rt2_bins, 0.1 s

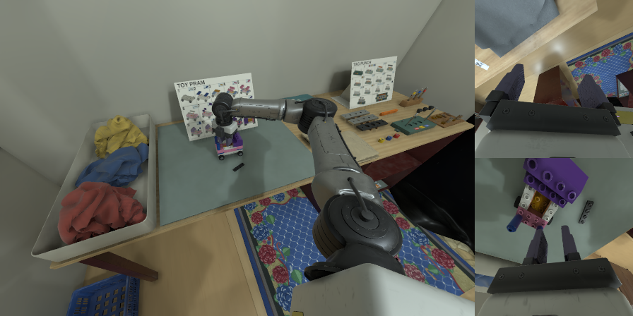R 437 -562 127, 1 -1 -100, -99 13 -1, 27. L 366 446 307, 0 0 -100, 0 -100 0, 94. Head -69 47. Camera 189 -74 598, 25 -63 -73, -93 -36 0

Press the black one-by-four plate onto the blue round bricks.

0 113 135 118 128 128 112 180 128 128 128 128 128 128 0 128 128
